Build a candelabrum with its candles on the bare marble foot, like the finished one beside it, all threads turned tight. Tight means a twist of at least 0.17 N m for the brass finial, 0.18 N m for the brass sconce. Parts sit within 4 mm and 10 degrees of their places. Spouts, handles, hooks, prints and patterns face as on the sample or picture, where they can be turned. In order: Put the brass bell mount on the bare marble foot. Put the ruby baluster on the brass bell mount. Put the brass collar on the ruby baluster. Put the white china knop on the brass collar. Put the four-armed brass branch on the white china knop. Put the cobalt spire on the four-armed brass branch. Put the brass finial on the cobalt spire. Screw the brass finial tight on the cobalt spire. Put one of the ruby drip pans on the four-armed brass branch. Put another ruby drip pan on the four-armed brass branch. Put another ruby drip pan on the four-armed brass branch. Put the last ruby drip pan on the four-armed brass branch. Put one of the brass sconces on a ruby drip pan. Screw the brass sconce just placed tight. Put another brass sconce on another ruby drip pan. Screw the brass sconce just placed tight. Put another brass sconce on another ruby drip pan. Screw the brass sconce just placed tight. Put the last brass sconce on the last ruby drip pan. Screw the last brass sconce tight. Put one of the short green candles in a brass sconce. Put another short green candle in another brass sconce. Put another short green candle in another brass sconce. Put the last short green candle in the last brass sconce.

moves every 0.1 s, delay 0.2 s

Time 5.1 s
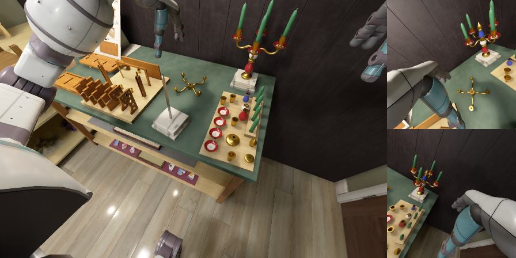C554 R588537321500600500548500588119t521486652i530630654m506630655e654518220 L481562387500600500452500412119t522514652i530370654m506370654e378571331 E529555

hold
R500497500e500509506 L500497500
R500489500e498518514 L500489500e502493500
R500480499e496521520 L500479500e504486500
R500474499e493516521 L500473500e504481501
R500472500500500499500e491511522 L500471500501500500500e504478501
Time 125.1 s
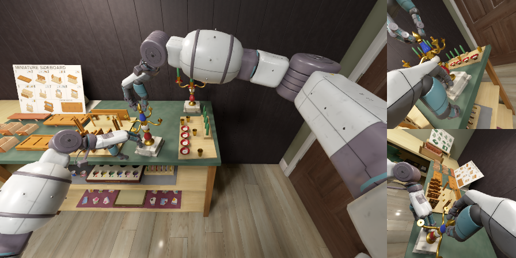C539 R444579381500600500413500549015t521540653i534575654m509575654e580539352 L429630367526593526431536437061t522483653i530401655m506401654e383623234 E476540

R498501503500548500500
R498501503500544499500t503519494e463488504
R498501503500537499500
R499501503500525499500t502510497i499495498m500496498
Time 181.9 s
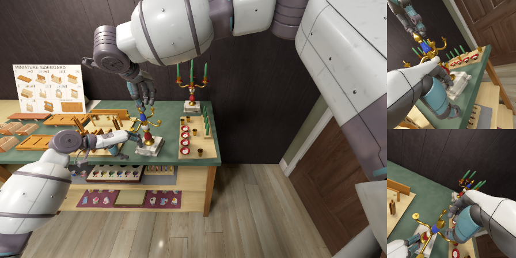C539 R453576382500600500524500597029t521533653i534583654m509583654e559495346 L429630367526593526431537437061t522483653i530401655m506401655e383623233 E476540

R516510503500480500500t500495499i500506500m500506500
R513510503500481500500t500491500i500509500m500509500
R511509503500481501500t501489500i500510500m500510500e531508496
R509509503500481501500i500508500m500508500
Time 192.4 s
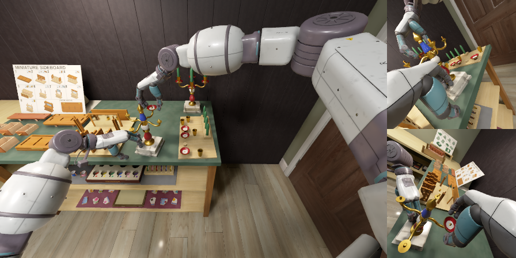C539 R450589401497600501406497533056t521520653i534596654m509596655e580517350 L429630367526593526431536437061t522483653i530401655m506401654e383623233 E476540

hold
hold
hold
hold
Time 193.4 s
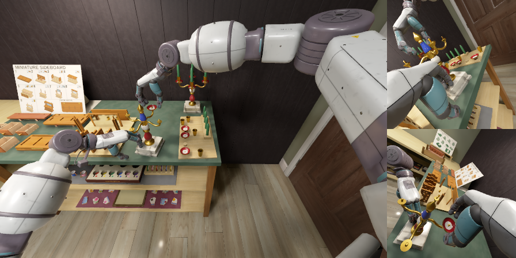C539 R452586400497600501406497533056t521520653i534596654m509596655e583516349 L429630367526593526431536437061t522483653i530401655m506401654e383623233 E476540

R545515491499515500500
R540520496499518500500 Lm500510501
R532522497499519500500e526498488
R524523493499519499500e516498492
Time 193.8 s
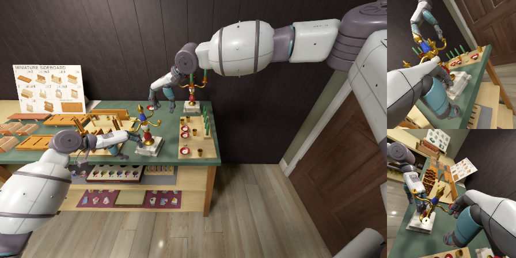C539 R469588393497600502411496546056t521520653i534596654m509596655e600513343 L428630368526593526431536437061t522483653i530401655m506401654e383623234 E476540

R516522488500519499500
R508524481500519499500
R500524474500519499500 Lm500509500
R497525469499519499500e492507506
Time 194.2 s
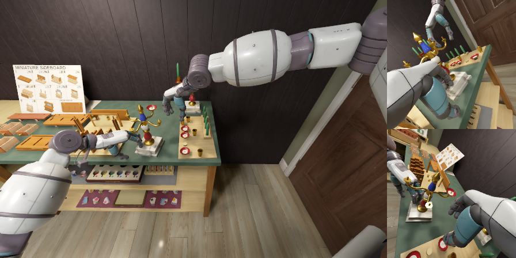C539 R480596390497600502427496568056t521520653i534596654m509596655e608513339 L429630368526593526431536437061t522483653i530401655m506401655e383623233 E476540

R499528466500518500500e489510507
R507534468500515500500e495513505
R518537477500510500500
R525538487
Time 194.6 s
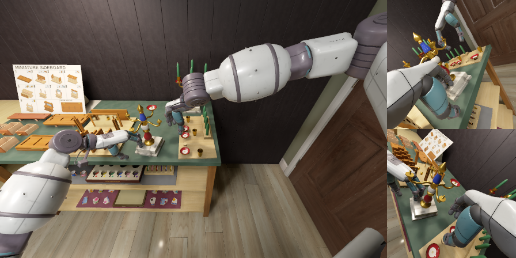C539 R481606377498600503447496585056t521520653i534596654m509596655e607517341 L429630367526593526431536437061t522483653i530401655m506401654e383623233 E476540

R521534494
R512527498e508513498
R504516500499500499500e502503500
hold
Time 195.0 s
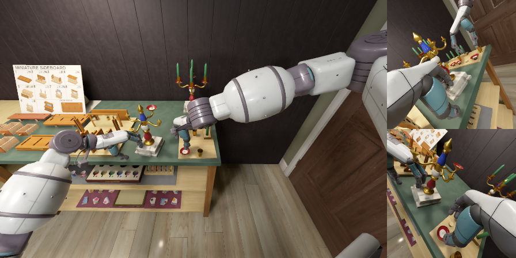C539 R489620370498600504455496589056t521520653i534596654m509596655e611525340 L428631368526593526431536437061t522483653i530401655m505401654e383623233 E476540

hold
hold
R499513502
R499524502
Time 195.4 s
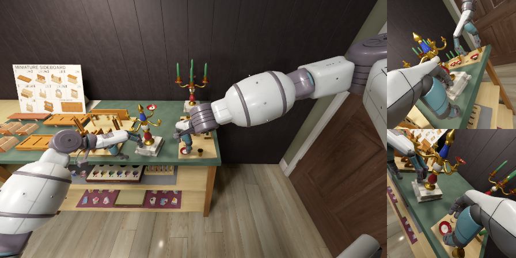C539 R491623369498600503454497589056t521520653i534596654m509596655e611525340 L429630367526593526431536437061t522483653i530401655m506401654e383623234 E476540

R499529502
R499523502e494509504
R499514502
R499506502
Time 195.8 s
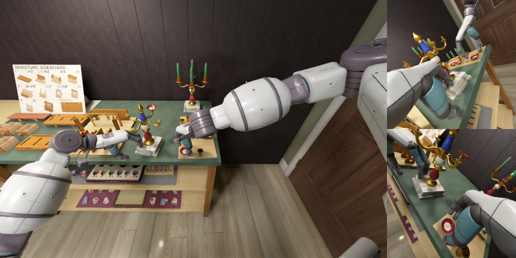C539 R491630369499600503454497589056t521520653i534596654m509596655e610529341 L429630367526593526431536437061t522483653i530401655m506401654e383623233 E476540

hold
Rt500503500i499498500m500498500
Rt500506500i499495500m500494500
Ri500492500m500491500
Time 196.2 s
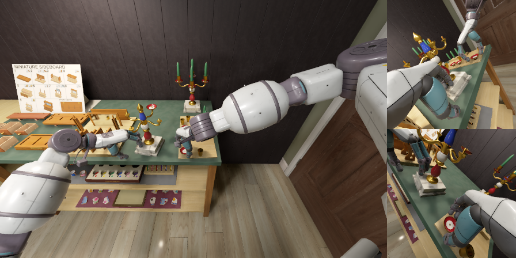C539 R491632369499600503455497589056t521520653i534596654m509596655e609529342 L429629367526593526431536437061t522483653i530401655m506401654e383623233 E476540

Rt500505500i500495500m500495500
Rt500499500i500495500m500494500 Lm501508501
Rt500503499i499500500m500499499
Rt501507499i500499500m500498499
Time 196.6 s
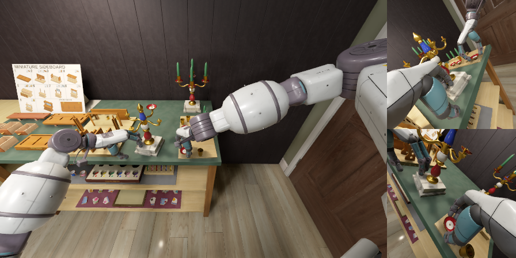C539 R491632369499600503455497589045t521524654i534590655m509590655e609529342 L429629367526593526431536437061t522483653i530401655m506401654e383623233 E476540

Rt501512498i500498499m499498498
Rm499496499
Ri499495499m500494499
hold
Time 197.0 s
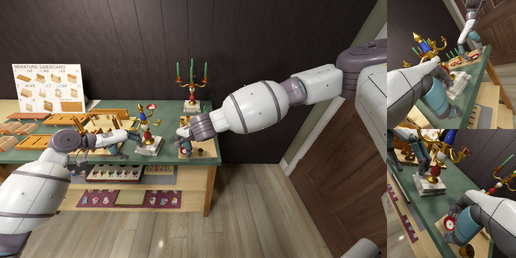C539 R491632369499600503455497589043t522526653i534590655m509589654e609529342 L429629367526593526431536437061t522483653i530401655m506401654e383623233 E476540

hold
R499493502e504502498 Lm500509501
R498482502e508503496
R495469503e507495496
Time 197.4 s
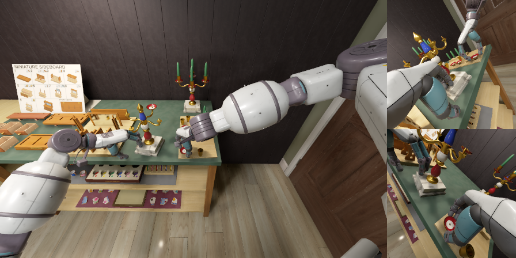C539 R491632369499600503455497589043t522526653i533590654m509589655e609529342 L429629367526593526431536437061t522483653i530401655m506401654e383623233 E476540

R490461504
R480456508500499500500
R472457512500498500500e483475505
R470459520500493500500
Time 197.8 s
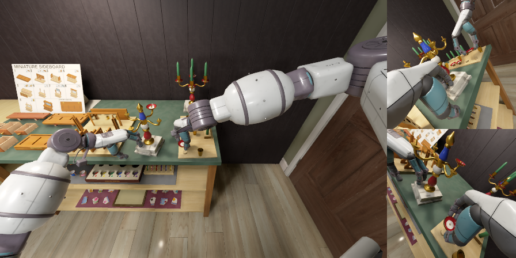C539 R488618370498600503454496589043t522526653i533590654m509589655e611527340 L429629367526593526431536437061t522483653i530401655m506401655e383623233 E476540

R473461527500487500500 Lm500509500
R481465532499483500500
R486467534499481500500e496483498
R488471533500481500500e497485498
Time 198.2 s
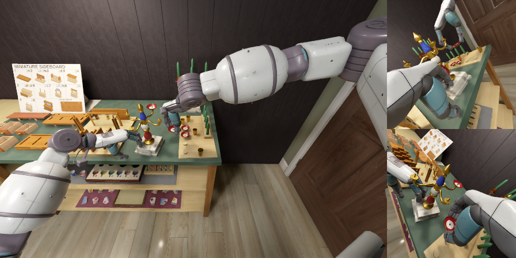C539 R477601378498600503444496583043t522526653i533590654m509589655e605518342 L429629367526593526431536437061t522483653i530401655m506401655e383623234 E476540

R487472530501481501500t499509499e493489500
R485478526500481500500
R483477525500481500500
R482482522500481500500
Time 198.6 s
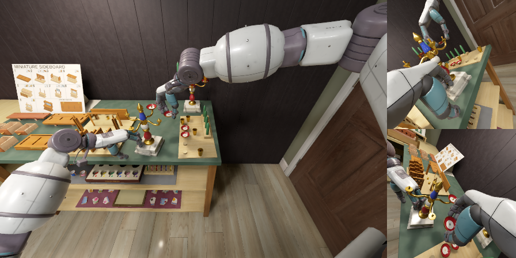C539 R473590388498600502426497567043t522526653i533590654m509589655e603513341 L429629367526593526431536437061t522483653i530401655m506401654e383623234 E476540

R480485518500481501500
R477488514500481501500 Lm500508501
R474490511500481500500e474509511
R471494507500481500500e469509512
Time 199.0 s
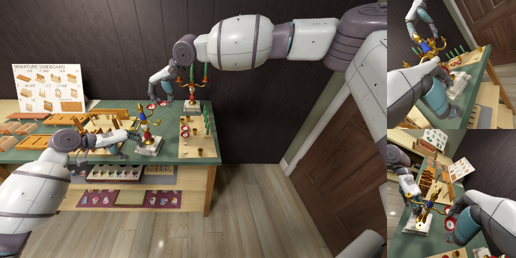C539 R465581397497600501409497542043t521526653i533589654m509589655e597513344 L429629367526593526431536437061t522483653i530401655m506401654e383623234 E476540

R468497503500481500500e469511511
R465500500500481500500e465513511
R462501497500481500500e460513511
R456503492500483500500e456513511
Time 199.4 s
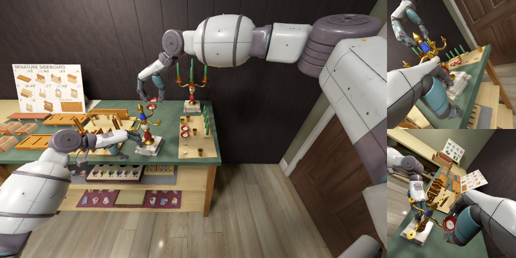C539 R453578398497600501401497517043t521526653i533589654m509589655e585518349 L429630367526593526431536437061t522483653i530401655m506401654e383623234 E476540

R450503488500485500500e454508507
R451508483500491500500
R457510482
R470514486
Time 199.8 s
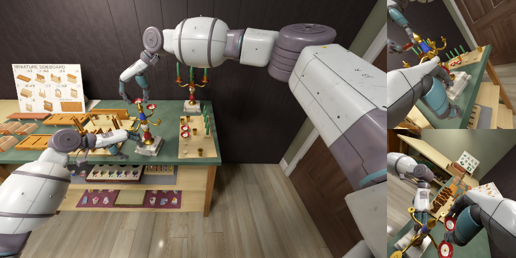C539 R435578393497600500400497494043t521526653i533589654m509589655e568522352 L429629367526593526431536437061t522483653i530401655m506401654e383623233 E476540

R482515492
R492512498
hold
hold
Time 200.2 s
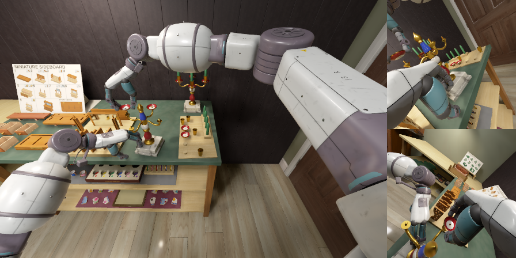C539 R425583388497600500400497493043t521526653i533589654m509589655e557524353 L429629367526593526431536437061t522483653i530401655m506401654e383623234 E476540

hold
R500504502e500498500
R501506501e501498500
R501507501
R501507501
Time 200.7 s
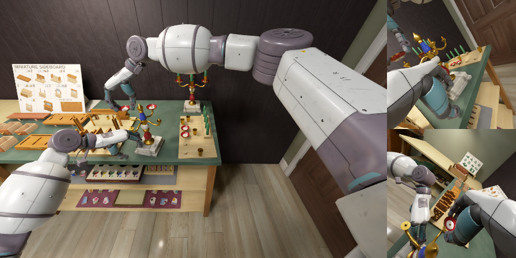C539 R424583388496600500400496493043t521526653i533589654m509589655e557525354 L429629367526593526431536437061t522483653i530401655m506401654e383623233 E476540

R500507502
R499507502
R499506502
R499507502
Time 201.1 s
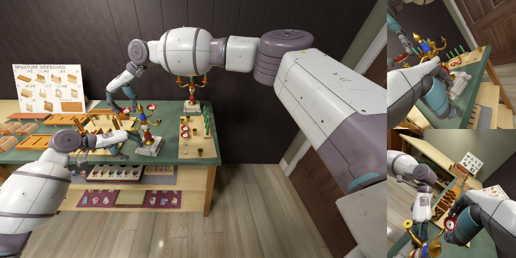C539 R425586387496600500400496493043t521526653i533589654m509589655e558525354 L429630367526593526431536437061t522483653i530401655m506401654e383623234 E476540

R499507502
R499508502
R499507502
R499506502 L500516500
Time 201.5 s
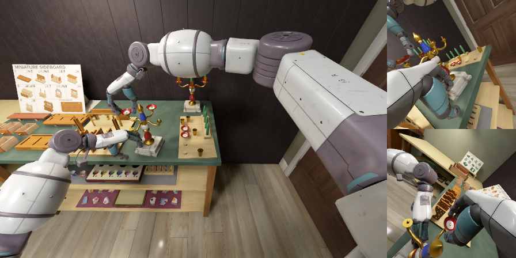C539 R425588387496600500400496493043t521526653i533589654m509589655e558527354 L429630367526593526431536437061t522483653i530401655m506401654e383623233 E476540

R499505502
hold
Lm501509500
hold
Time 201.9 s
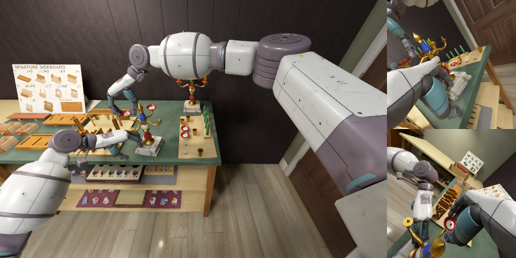C539 R425589387496600500400496493043t521526653i533589654m509589655e558528354 L429630367526593526431536437061t522483653i530401655m506401654e383623233 E476540

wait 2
Rt501506499i500498500m500497499
Rt500501500i500499500m500499500
Rt500499500i500501500m500501500
hold
Rt500499500i500501500m500501500 Lm500509501
Rt500499500i500501500m500501500
Rt500496500i500504500m500504500
Rt500495500i500505500m500506500
Rt501497500
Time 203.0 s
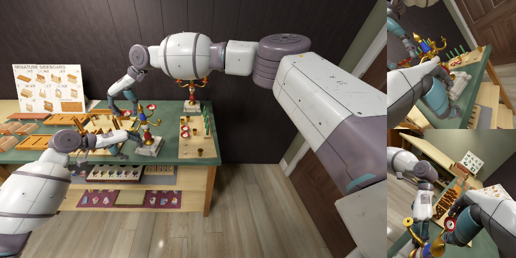C539 R425590387496600500400496493047t520523653i533591654m509591655e558528354 L429630367526593526431536437061t522483653i530401655m506401654e383623233 E476540

Rm500502500
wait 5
Lm500510500
R499499502
R499492502
R499489502
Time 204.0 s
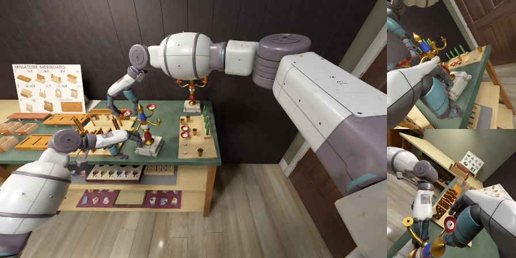C539 R425590387496600500400496493055t521520653i534596654m509596655e558528354 L429630367526593526431536437061t522483653i530401655m506401654e383623233 E476540

R500493502
hold
hold
hold
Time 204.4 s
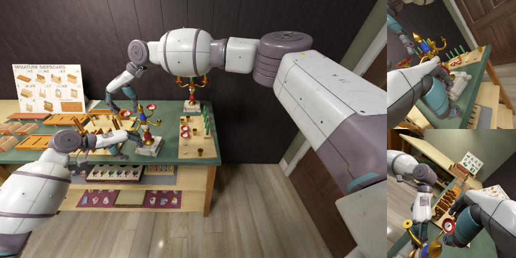C539 R425586387496600500400496493055t521520653i533596654m509596655e558526354 L429630367526593526431536437061t522483653i530401655m506401654e383623234 E476540

R512499505e511494499
R527495507500501500500
R543490510500504500500
R551488509499507500500e549492494
R554484510499510500500e552486490 Le499499502
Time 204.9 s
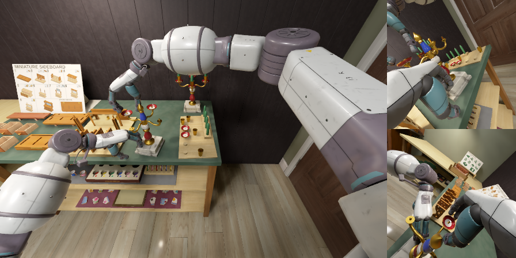C539 R430584388496600500400497493055t521520653i533596654m509596655e563524353 L429629367526593526431537437061t522483653i530401655m506401654e384623233 E476540

R553484509499513500500e553482486
R554490508499516499500 Lm500509501
R553499508499518499500
R547520508499516499500
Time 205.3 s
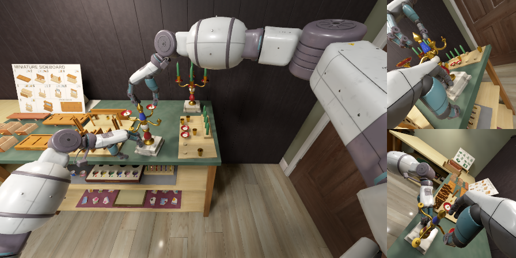C539 R451578391496600501400496507055t521520653i533596654m509596655e583519349 L429629367526593526431536437061t522483653i530401655m506401654e383623233 E476540

R537538507499513500500e532507489
R526552506500509499500e522511493
R519556505500506499500e513514497
R518557506500504499500e512519498
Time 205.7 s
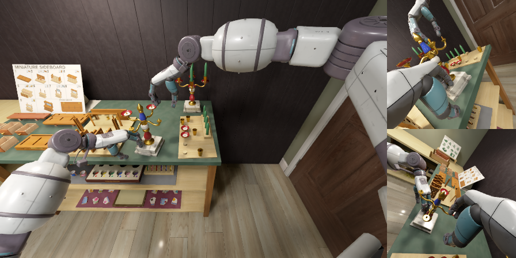C539 R470583393496600501404496529055t521520653i533596654m509596655e601519344 L429629367526593526431536437061t522483653i530401655m505401655e382623234 E476540

R521556508500504500500e512520498
R527550511e514521496
R529544513e515520495 Lm501510500
R524538511e512519496
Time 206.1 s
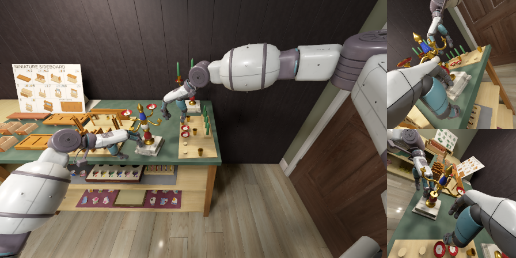C539 R479605395497600501407497536055t521520653i533596654m509596655e607526342 L429629367526593526431536437061t522483653i530401655m506401655e383623233 E476540

R515532507e506513498
R506519505e501507500
R501507503500501500500
R499503501
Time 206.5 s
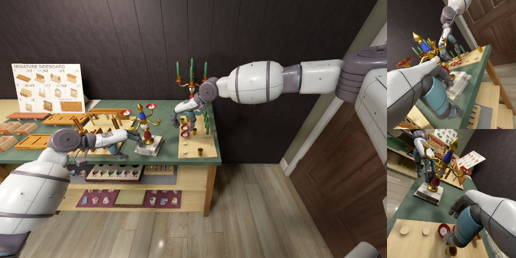C539 R489620398497600501407496536055t521520653i533596654m509596655e611533340 L429629367526593526431536437061t522483653i530401655m506401654e383623233 E476540

hold
hold
R499513501
R500524500
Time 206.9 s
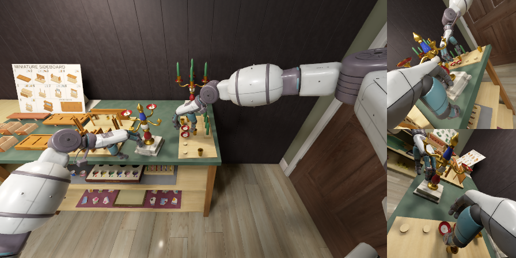C539 R490622399496600501407496537055t521520653i533596654m509596655e612533341 L429629367526593526431536437061t522483653i530401655m506401654e383623233 E476540

R500529500 Lm500510500
R500523501 Lm500510500
R499515501
hold
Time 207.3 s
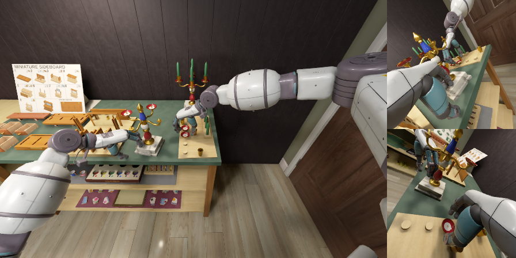C539 R490627398497600501407496537055t521520653i533596654m509596655e611536341 L429629367526593526431536437061t522483653i530401655m506401654e383623233 E476540

hold
Rt500503500i500499500m500497500
Rt500506500i500495500m500494500
Ri500492500
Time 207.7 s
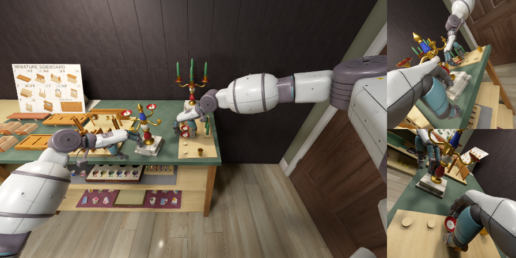C539 R490632398497600501407496537055t521520653i533596654m509596655e610538342 L429629367526593526431536437061t522483653i530401655m506401654e383623233 E476540

Rt500505500i500495500m500494500
Rt500499500i500495500m500499500
Rt500501500i500499500m500498499 Lm500509501
Rt500506499i500498500m500497499
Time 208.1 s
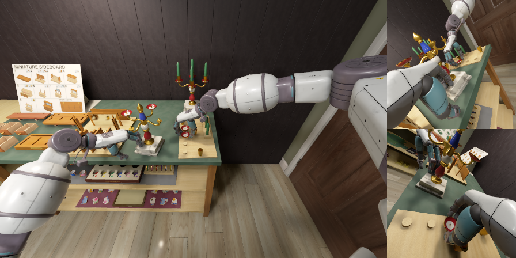C539 R490632398497600501407496537045t521525653i534590655m509590655e610538341 L429629367526593526431536437061t522483653i530401655m506401654e383623233 E476540

Rt501511498i500498499m500496498
hold
Rt501510498i499495499m499495499
Rm499494499
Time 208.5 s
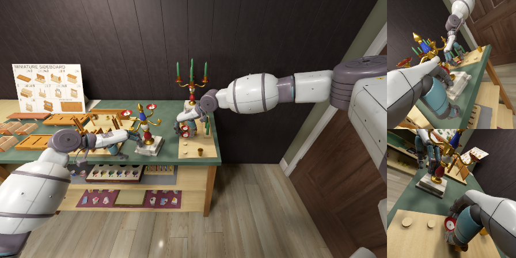C539 R490632398497600501407496537043t521526653i534589654m509590654e610538342 L429629367526593526431536437061t522483653i530401655m506401655e383623233 E476540

hold
hold
R499493502e501493499
R498483501
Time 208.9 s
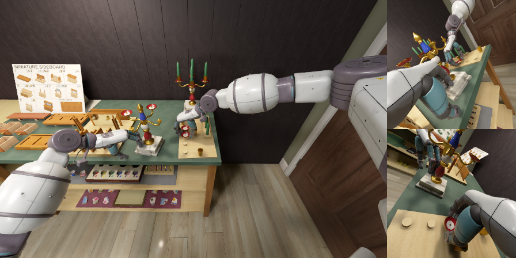C539 R490632398497600501407496537043t522526653i533589654m509589654e610538342 L429629367526593526431536437061t522483653i530401655m506401655e383623233 E476540

R495470500 Lm500510500
R492465498 Lm500509500
R483458496e495479501
R476458492499501499500
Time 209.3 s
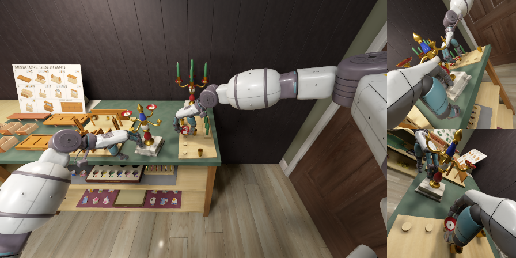C539 R489624398496600501407496537043t522526653i533589654m508589654e611536341 L429630367526593526431536437061t522483653i530401655m505401655e383623233 E476540

R474456489499506499500
R479454490500511500500e493471499
R487454491500515500500
R494456492500517500500
